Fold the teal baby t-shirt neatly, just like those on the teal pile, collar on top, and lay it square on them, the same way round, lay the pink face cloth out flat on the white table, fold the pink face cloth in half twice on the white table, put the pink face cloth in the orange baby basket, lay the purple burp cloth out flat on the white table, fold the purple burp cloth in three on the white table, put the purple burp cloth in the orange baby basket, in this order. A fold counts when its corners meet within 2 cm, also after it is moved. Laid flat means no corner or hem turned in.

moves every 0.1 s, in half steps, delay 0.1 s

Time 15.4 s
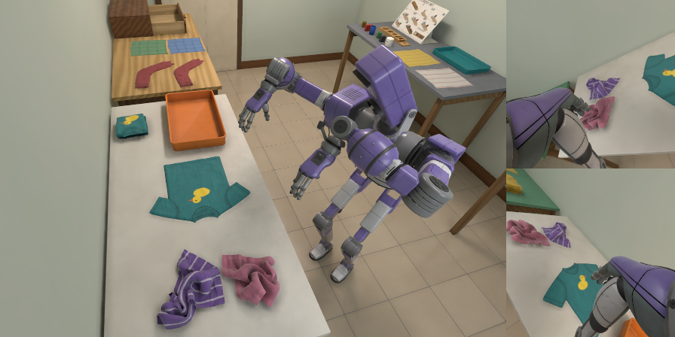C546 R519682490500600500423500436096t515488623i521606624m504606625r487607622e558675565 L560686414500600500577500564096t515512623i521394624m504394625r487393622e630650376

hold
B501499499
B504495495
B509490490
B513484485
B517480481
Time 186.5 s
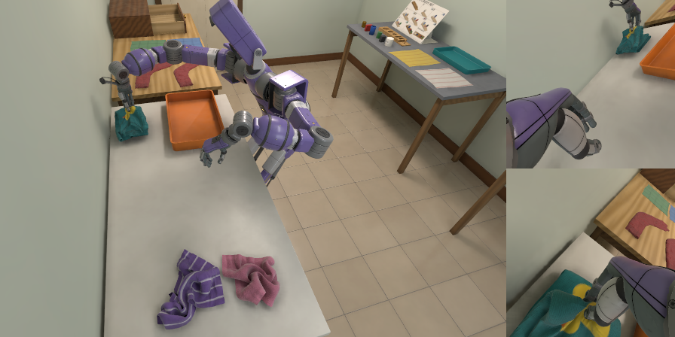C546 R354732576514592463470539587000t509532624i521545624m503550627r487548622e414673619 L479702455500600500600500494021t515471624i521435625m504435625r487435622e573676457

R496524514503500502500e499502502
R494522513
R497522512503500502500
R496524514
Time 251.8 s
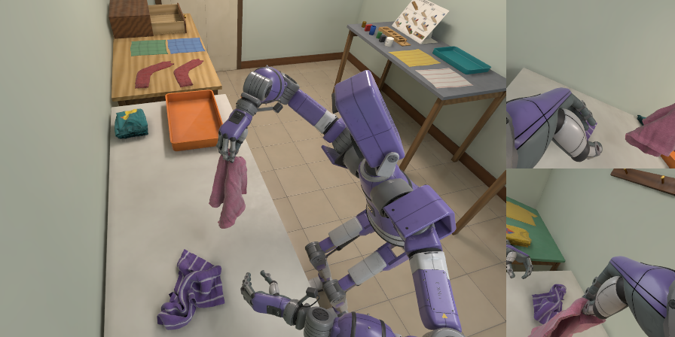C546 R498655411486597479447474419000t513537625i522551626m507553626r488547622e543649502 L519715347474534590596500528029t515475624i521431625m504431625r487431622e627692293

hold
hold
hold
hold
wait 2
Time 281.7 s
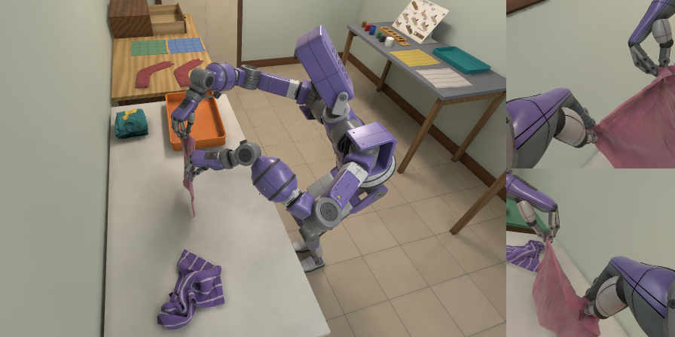C546 R450685471496598481438482424000t512537625i521550626m508553627r488547622e510667553 L464685423453588503588548494000t514458625i522448626m505452626r487454622e567684381

B501486500
B500492500
hold
hold
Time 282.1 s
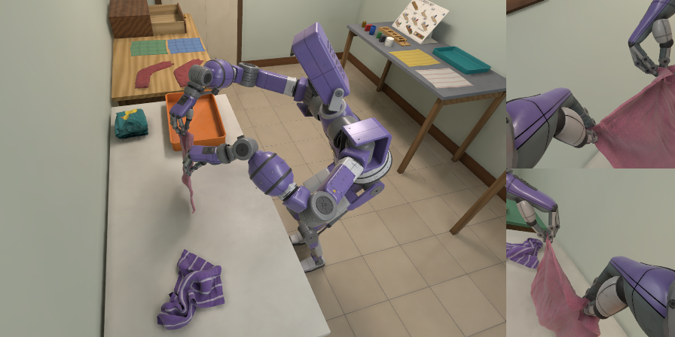C546 R448685476496598481438482424000t512537625i521550626m508553627r488547622e508667559 L462685428453588503588548494000t514458625i522448626m505452626r487454622e565684387

hold
hold
R499500502
hold
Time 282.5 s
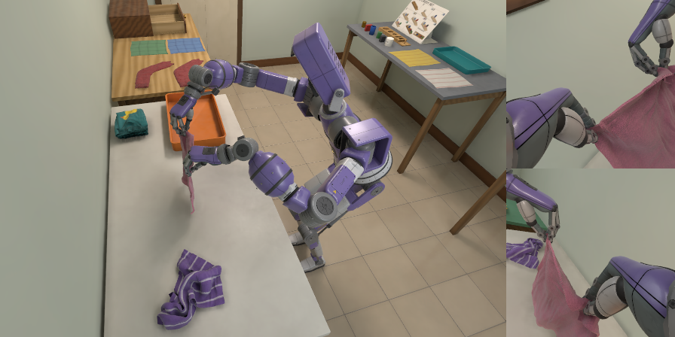C546 R449685475496598481438482424000t512537625i521550626m508553627r488547622e508667559 L463685427453588503588548494000t514458625i522448626m505452626r487454622e565684386

hold
hold
hold
hold
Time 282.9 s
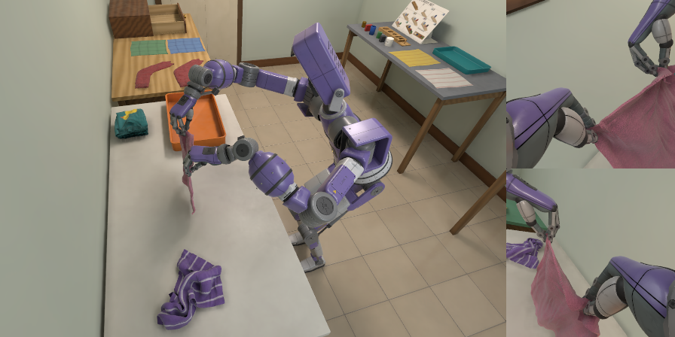C546 R448685475496598481438482424000t512537625i521550626m508553627r488547622e508667559 L463685427453588503588548494000t514458625i522448626m505452626r487454622e565684386

hold
hold
hold
hold
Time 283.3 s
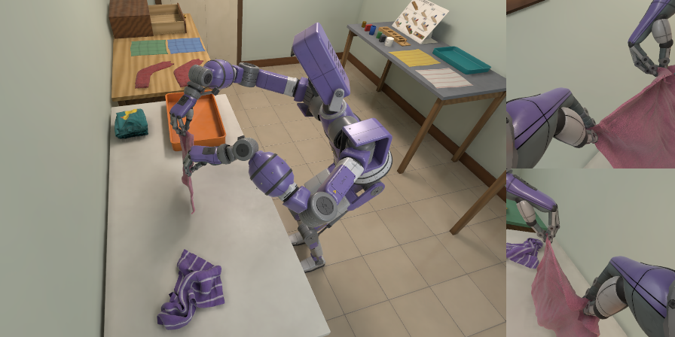C546 R448685475496598481438482424000t512537625i521550626m508553627r488547622e508667559 L463685427453588503588548494000t514458625i522448626m505452626r487454622e565684386

hold
hold
hold
hold
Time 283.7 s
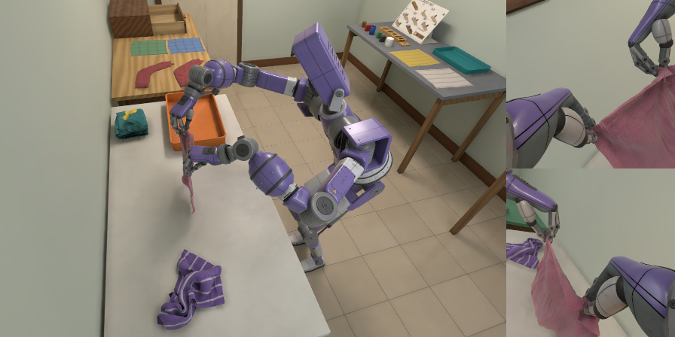C546 R448685475496598481438482424000t512537625i521550626m508553627r488547622e508667559 L463685427453588503588548494000t514458625i522448626m505452626r487454622e565684386

hold
hold
hold
hold
hold
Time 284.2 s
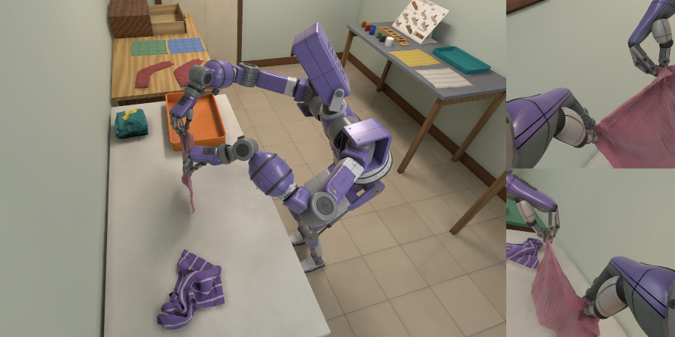C546 R448685475496598481438482424000t512537625i521550626m508553627r488547622e508667559 L463685427453588503588548494000t514458625i522448626m505452626r487454622e565684386

hold
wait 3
R498500499 L498500499
R488500497 L488500497
R474500493 L475500491
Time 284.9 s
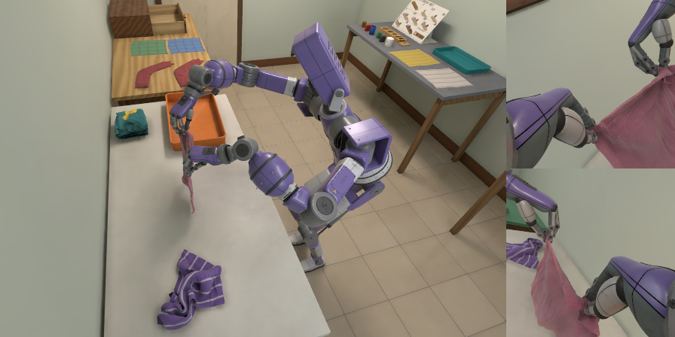C546 R448685475496598481438482424000t512537625i521550626m508553627r488547622e508667559 L462685427453588503588548494000t514458625i522448626m505452626r487454622e565684386

R460500488 L461500487
R448502485 L450502482
R443502485 L445502481
R443502485500498500500 L447502480
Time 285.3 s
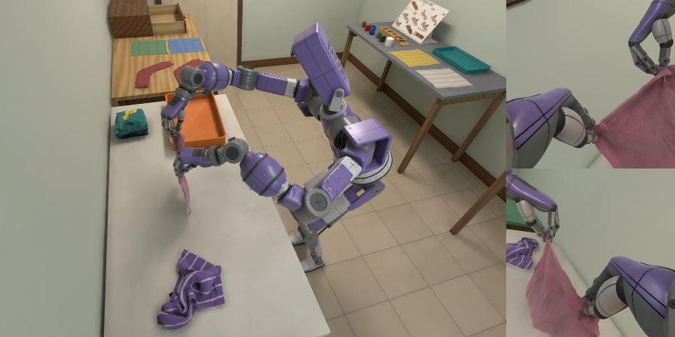C546 R439685473496598481438483423000t512537625i521550626m508553627r488547622e506666551 L454685424453588504588547494000t514458625i522448626m505452626r487454622e561684390

R452502486 L456502483500498500500
R466504490 L467504488
R479506496 L480506494
R490512501 L492512497
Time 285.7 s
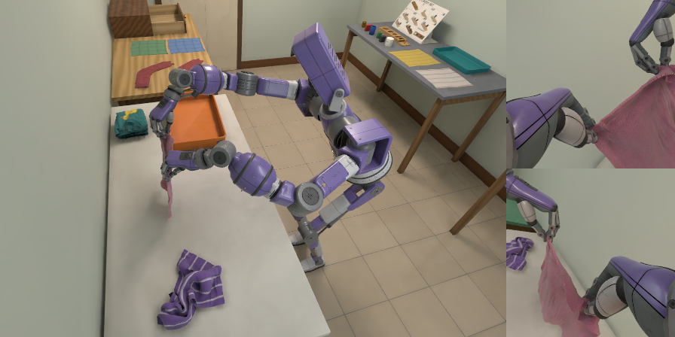C546 R431686470497598481439483423000t512537625i521550626m508553627r488547622e507664535 L445686421453588503588547495000t514458625i522448626m505452626r487454622e555683395

R503526502 L504526501
R513542506 L515540503
R522548507 L522548507e521524483
R526550507 L528550509e525524480
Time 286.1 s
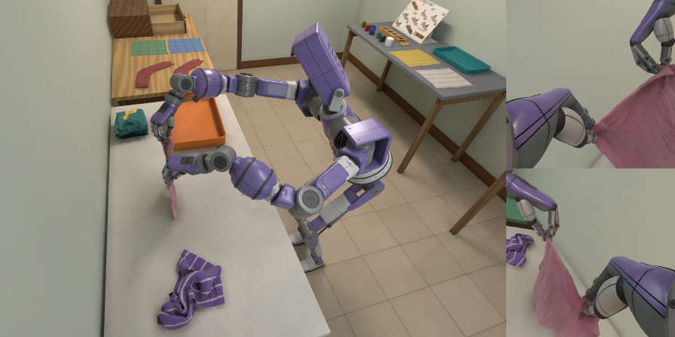C546 R432692471496598481439483423000t512537625i521550626m508553627r488547622e506668538 L447692421453588503588547495000t514458625i522448626m505452626r487454622e556686394

R528546509500500500500e500524555 L528544509
R530540510 L529542507
R532534509 L530536510
R534534510500498500500 L532532509499500502500
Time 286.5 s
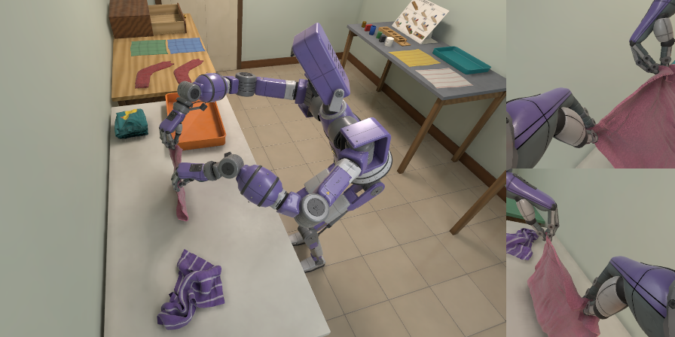C546 R438701472496598481439482423000t512537625i521550626m508553627r488547622e506673550 L452701423453588503588547495000t514458625i522448626m505452626r487454622e562691390

R536534511 L536532511
R537534512503498499500 L538534511501500503500
R538530511503498499500 L538532511
R538530511502498501500 L541532510501500503500
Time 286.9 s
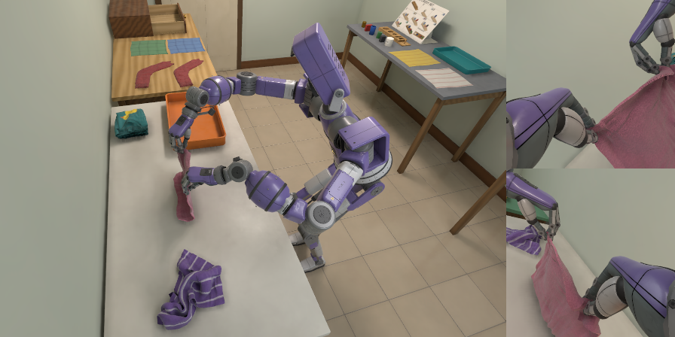C546 R445708475496598482439483422000t512537625i521550626m507553627r488547622e507678558 L460708425451587503587549495000t514458625i522448626m505452626r487454622e567696387

R540528512502496501500 L540530512501500503500
R542532513 L542532513501500503500
R540530512 L540532512501500503500
R540530512503498499500 L540532512501500503500e534514489
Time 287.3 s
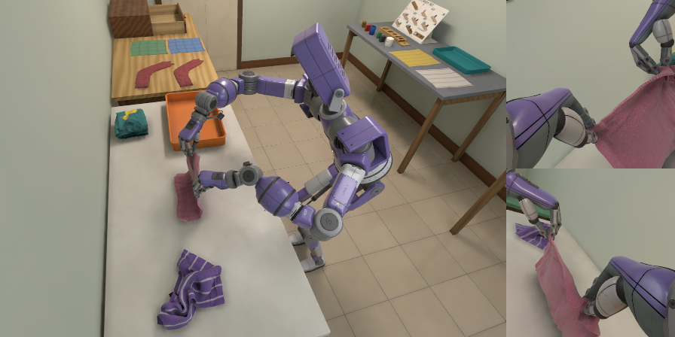C546 R454714477495598483441483421000t512537625i521550626m507553627r488547622e509681566 L468715428449586503586551495000t514458625i522448626m505452626r487454622e575701385

R538532511503496499500 L540530512501500503500
R538532511 L538530511501500503500
R538534511502498501500 L538534511
R536530511502498501500 L536532511501500503500
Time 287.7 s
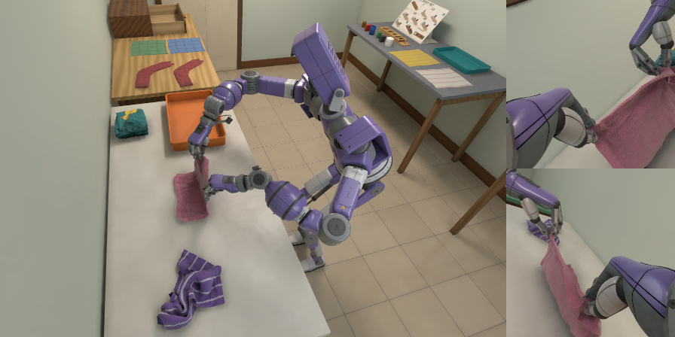C546 R462721480495599484442484420000t512537625i521550626m507553627r488547622e512684572 L477721430447585503585553495000t514458625i522448626m505452626r487454622e582705383

R537534510503496499500e512506525 L537534512
R536534511 L537534512501500503500
R537532510503498499500 L538534511
R537534510503498499500 L538534511499500502500
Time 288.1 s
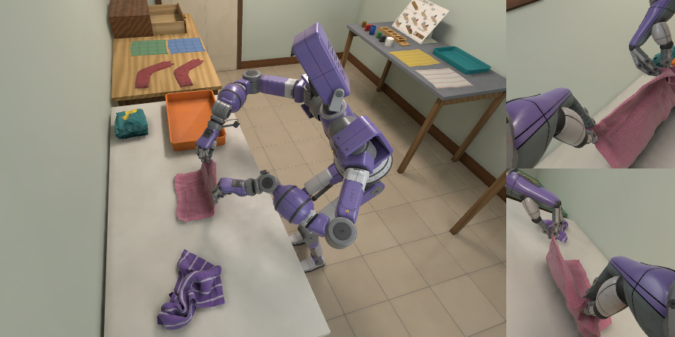C546 R469728482495599485444485419000t512537625i521550626m507553627r488547622e514685577 L484728433446584504584555495000t514458625i522448626m505452626r487454622e588709382

R537534510503496499500 L537534510499500502500
R536534511503496499500 L537534510501500503500
R537534510504496501500 L536532511499500504500
R536534511 L537534510
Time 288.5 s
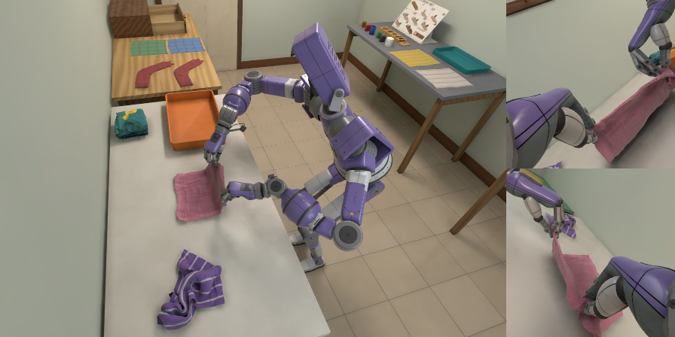C546 R477735484495599487445487417000t512537625i521550626m507553626r488547622e517688581 L492735435444583504583556495000t514458625i522448626m505452626r487454622e595713382

R536534511504498501500 L537534510501500503500
R534534510 L536534511e531510501
R532532509503498499500 L533530512501500503500
R527526506502496501500 L528526509
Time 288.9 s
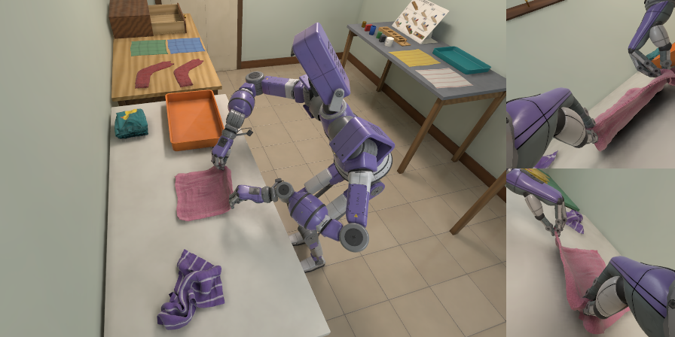C546 R484742486495599490446489416000t512537625i521550626m507553626r488547622e519691583 L499741437442582504582558495000t514458625i522448626m505452626r487454622e602716382

R523520505 L523522505
R514514504503498499500 L515514503
R508508503 L508508503
L502502501499500502500
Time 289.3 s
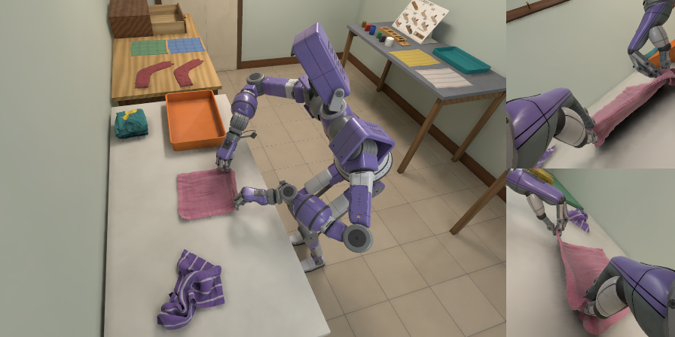C546 R488746487495599491448490415000t512537625i521550626m507553626r488547622e521693585 L503745438442581504581558495000t514458625i522448626m505452626r487454622e606718383

hold
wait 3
R498502499 L500502500
R498504496499500502500 L503504499
R496506495 L503506499
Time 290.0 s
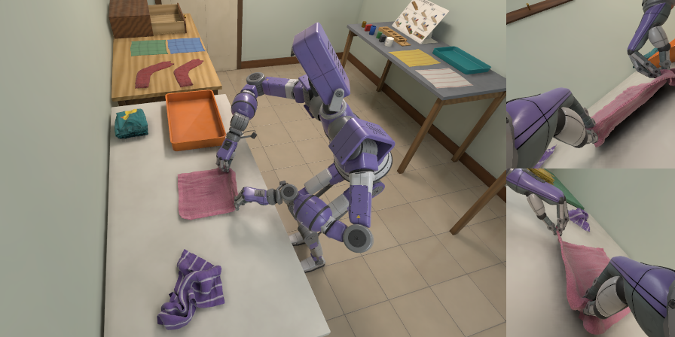C546 R488746487495600491448490415000t512537625i521550626m507553626r488547622e520693585 L503745438441581503581559495000t514458625i522448626m505452626r487454622e607718383

R497508493e496500495 L503508499
R495510492e494500491 L502510501
R495512492e495504492 L503510502
R495514492e497506491 L504510501
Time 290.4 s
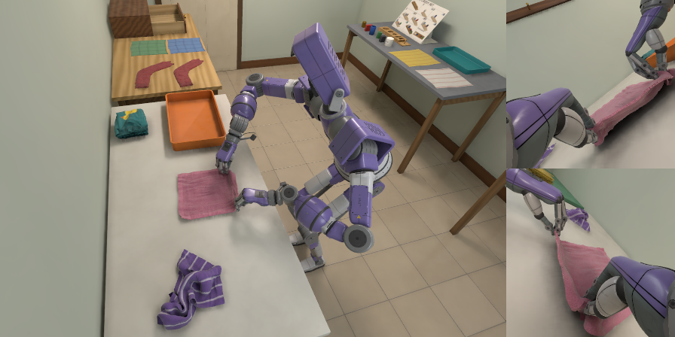C546 R487748486494599491448489415000t512537625i521550626m507553626r488547622e520694584 L504747438441581503581559495000t514458625i522448626m505452626r487454622e608719384

R497516493500502500500 L506510502
R497514493 L506510502
R499516494 L505510503
R498514496 L503508502
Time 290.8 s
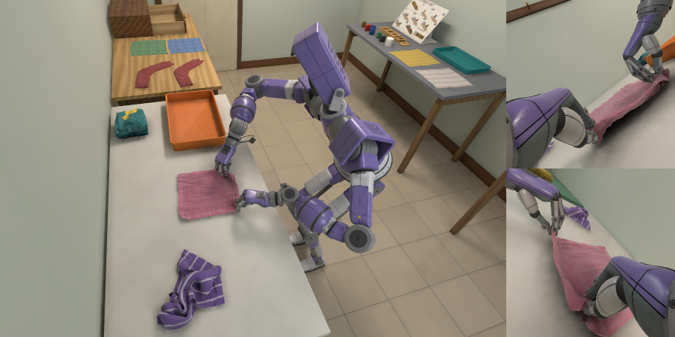C546 R487751484494599491447489416000t512537625i521550626m507553626r488547622e519695582 L505749439441581504581559495000t514458625i522448626m505452626r487454622e609720384

R498514499 L503508502
R498510499 L503506499
R498508499 L503504499
hold
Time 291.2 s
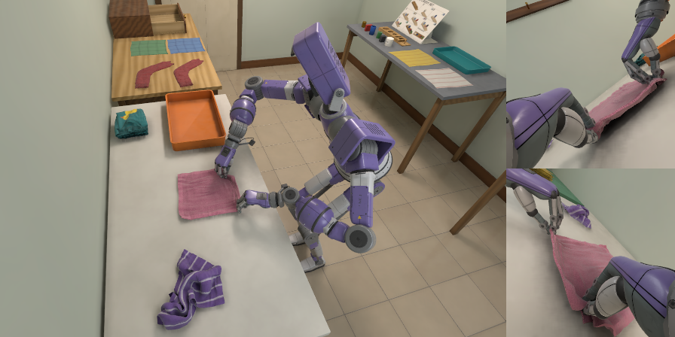C546 R486753484494599491447489416000t512537625i521550626m507553626r488547622e519696581 L506751439441581504581559495000t514458625i522448626m505452626r487454622e610721385

hold
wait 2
R501502506t507533484i498483492m497489494r499503500 L502500501t505469484i498518491m500509494r500498500
R502500511t505513495i500500499m497502498r499511501 L504500501t503487494i499503498m499498498r500489501
R505502515t503487500i500518501m498515500r499529502 L507500500t502508499i500491499m500486500r500485500
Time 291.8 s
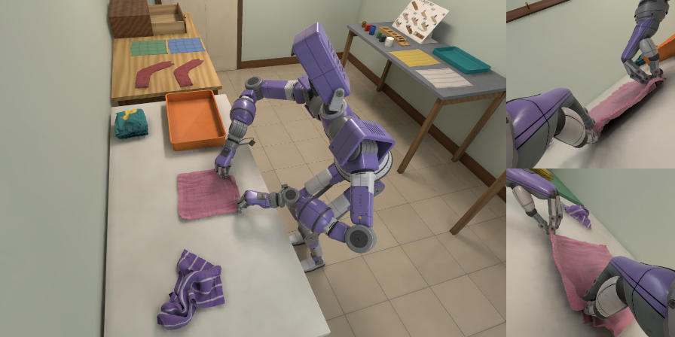C546 R486753484494599491447489416000t512537625i521550626m506553627r488547622e519697581 L506751439441581503581559495000t513458625i521448626m504452626r487453622e610721385

R506502513500498500500t504479500i500525500m500520500r499530501 L507498500t502516500i500485500m502480501r500485500
R504502512t504475500i499523499m500518499r501519499 L509498501t502519500i500485499m502483499r501492499
R504502512t502479498i499514499m500513499r501506498 L509500501t500512501i500491500m501491500r500492500
R505502510t501485498i500505499m500506499 L509500501t500504501i500498500m500499500r500495500
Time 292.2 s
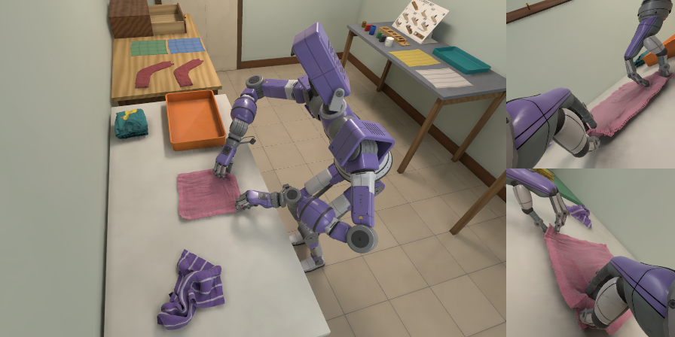C546 R487753487494599491448489415035t515522625i521573626m504571626r487577623e521696584 L508751439441581503581559495021t515470624i521434626m504434626r487437622e611720384

R505502510t500489498i500501500 L507500500t500499500
R505502510 L509500501
R503502509t499498500 L509500501t500499500
R505502508t499501501 L510500499
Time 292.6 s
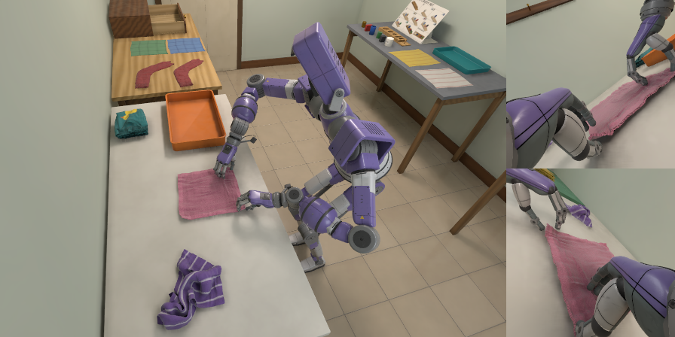C546 R488753489494599491448489415054t516509622i521578625m504577625r488578622e522696586 L510751439441581503581559495026t515474624i521432625m504433626r487432622e612720384

R505502508t499503501 L510500499
R505502508t499503501 L512500500
R503502507t499502501 L512500500
R504502505t499501501 L512500500
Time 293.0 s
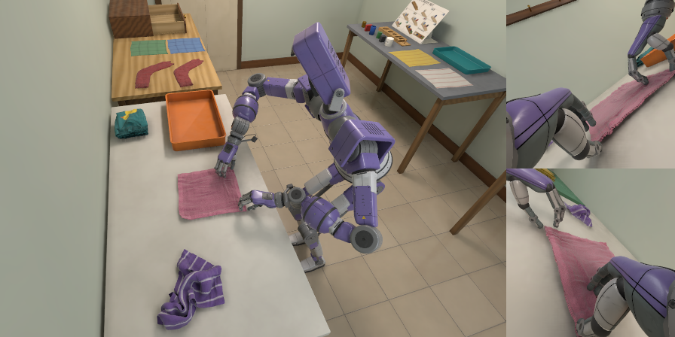C546 R489753490494599491448489415049t516513623i521578625m504577625r488578622e523695587 L512751439441581503581559495026t515474625i521432625m504433626r487432622e614719384

R504502505t499501501 L512498500502500501500
R503502507t499500501 L512498500
R503502507 L513500499
R504502505t499498501 L513500499
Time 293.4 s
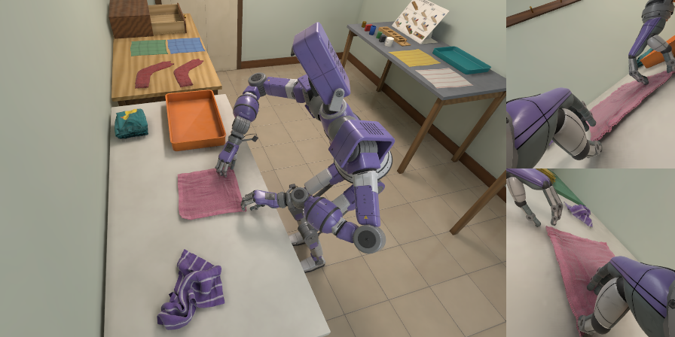C546 R490753491494599491448489415045t515517624i521578625m504577625r488578622e523695588 L514751439441581504580559495026t515474625i521432625m504433626r487432622e616718383

R504502505 L512500500
Rt500496501
L503500499
Rt500495500
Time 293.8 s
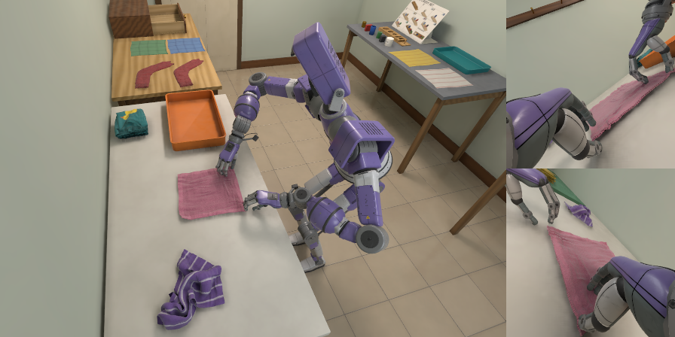C546 R490753492494599491448489415044t514518625i521578625m504577625r488578622e524695589 L517751439441581504580559495026t515474625i521432625m504433626r487432622e618717383

L500500500
R500500500 L499498502t500502500i500498500m500498500r500498500
R500490500501502498500 L497490501501498496500t500508500i500492500m500492500r500492500
R500476500501504498500t501496500 L497478501498498492500t500510500i500491500m500490500r500490500e479484489
R498462499501508498500t501499500 L496464499499496487500
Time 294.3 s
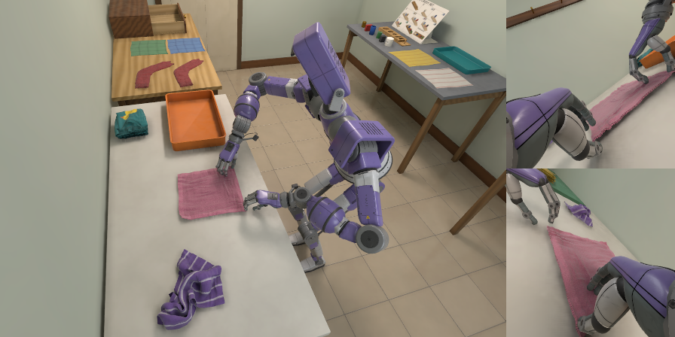C546 R491752492495600492448490415047t514515625i521578625m504577625r488578622e524695589 L517750439442581504581558496031t515476625i521430626m504430626r487430622e618717383

R498456499503512499500t500502500 L496456499499494483500
R497460498503516499500t500503500 L493462500500494478500
R494466498504518498500 L488468500498492477500
R489470498502520497500e487486487 L482474498498490477500
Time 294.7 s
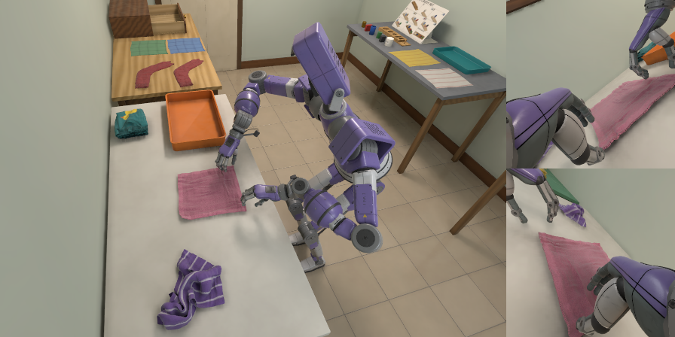C546 R490744492495600493441492420047t515515625i521578625m504577625r488578622e523692588 L516742439451587501587549498046t515484625i521423626m504422626r487422622e610713380

R486472496502522497500e485484486 L478476500501490477500
R483474496504522498500 L471478500501490477500
R479476496504522498500 L465480499501490477500
R476480496504524498500 L461484498501488479500
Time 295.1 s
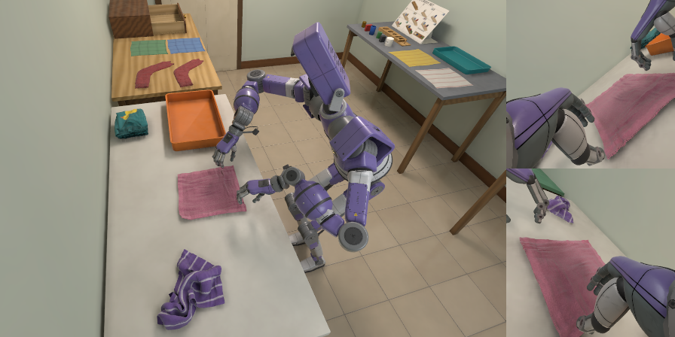C546 R488738492496600496429495430046t515516625i521578625m504577625r488578622e520690585 L512737439467594498594533505046t515484625i521423626m504422626r487422622e598714382

R472482496501526498500 L455484499501488479500
R469484496501526498500 L451486499501488479500
R464486496502528497500 L444486497503488481500
R461488494502528497500 L440490497503486481500e428488530
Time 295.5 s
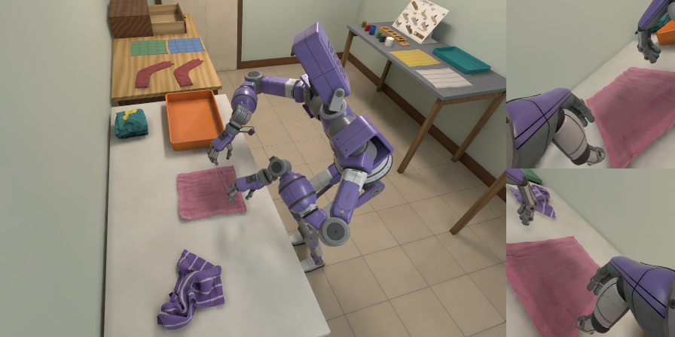C546 R482735491498600498418497443046t515516625i521578625m504577625r488578622e517689581 L504734438482598497597518513046t515484625i521423626m504422626r487422622e583714387

R461490494501528498500 L437494497502486482500e432484532
R461492494501528498500 L439494498503486485500
R464496496501524498500 L444496497503488488500
R472500496501520498500 L456498498504490491500
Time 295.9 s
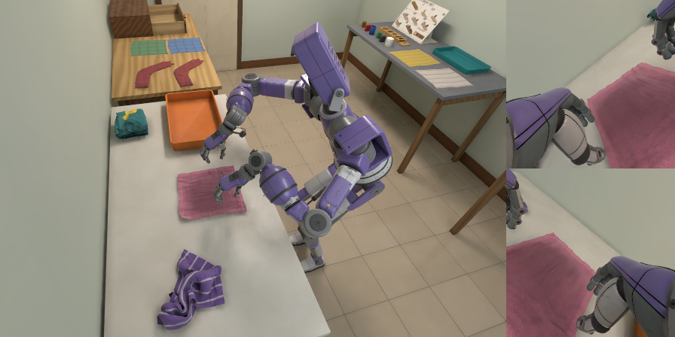C546 R474732490500600499408500461046t515516625i521578625m504577625r488578622e513688574 L492733438495600498597505523046t515484625i521423626m504422626r487422622e569712394

R481500497502514501500 L468500498502492494500
R489500498 L484500499
R496500499500502500500
R500500500
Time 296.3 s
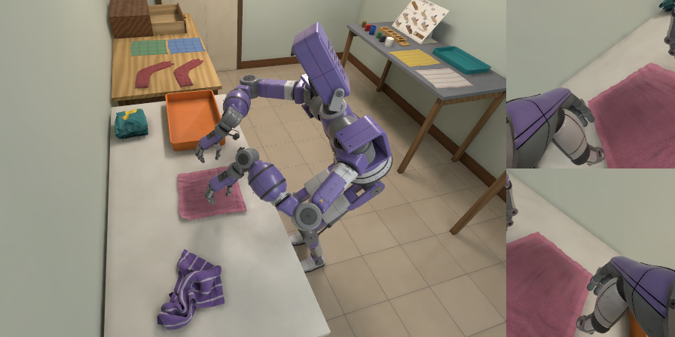C546 R469732489500600500404500471046t515516625i521578625m504577625r488578622e512688570 L485733437501600500596499528046t515484625i521423626m504422626r487422622e562710398

L500500500
L497500501
L489500502501494498500
L479502503501488498500
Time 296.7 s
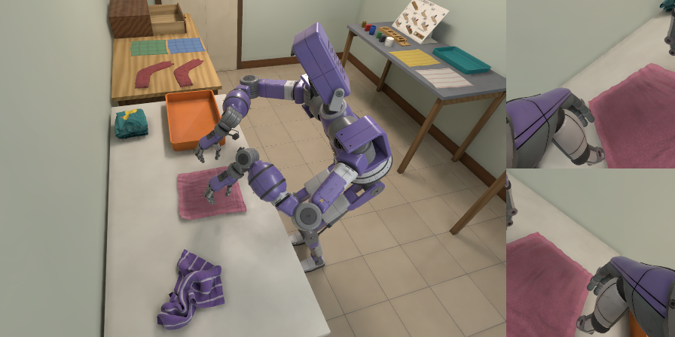C546 R469732489500600500404500471046t515516625i521578625m504577625r488578622e512688570 L484733437500600500596500529046t515484625i521423626m504422626r487422622e562710398

L466504504501482496500
L455508507501476496500
L446510506502472497500
L443516503502470497500
